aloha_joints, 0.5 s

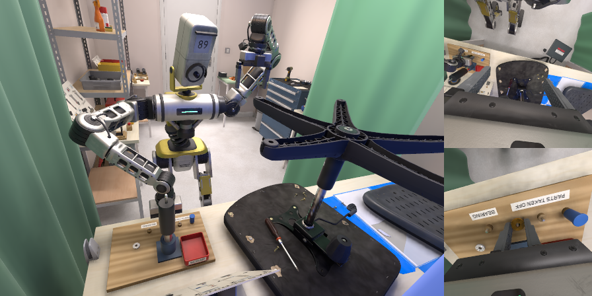R joints 98 32 -126 100 -88 57 -114, 430 -156 38, 0 0 -100, 2 100 0, 27. L joints -3 142 51 96 -27 111 -134, 261 211 533, 0 0 -100, 0 100 0, 110. Torso joints 374. Base. Camera 1002 -207 707, -80 35 -49, 35 93 9
[-0.049, 2.474, 0.895, 1.676, -0.474, 1.946, -2.330, 1.00, 1.713, 0.562, -2.208, 1.746, -1.539, 0.999, -1.990, 0.24, 0.374, 0.000, 0.000, 0.000]

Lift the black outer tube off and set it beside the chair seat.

[-0.049, 2.473, 0.895, 1.677, -0.474, 1.946, -2.330, 1.00, 1.735, 0.574, -2.198, 1.761, -1.524, 1.019, -2.004, 0.33, 0.374, 0.000, 0.000, 0.000]
